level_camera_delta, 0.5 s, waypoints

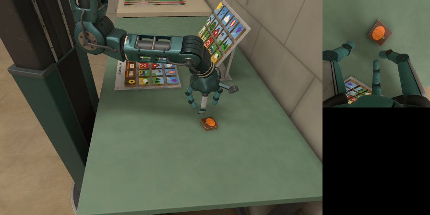R 143 503 528, -1 100 0, -90 -1 -44, 50, tips 0 -65 153, 14 8 151, -15 9 152. Base. Camera 1378, 1 69 72, 100 -1 0

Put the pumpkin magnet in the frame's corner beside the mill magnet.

R512513456500516500499t500500500i500500501m500500500 B500500500
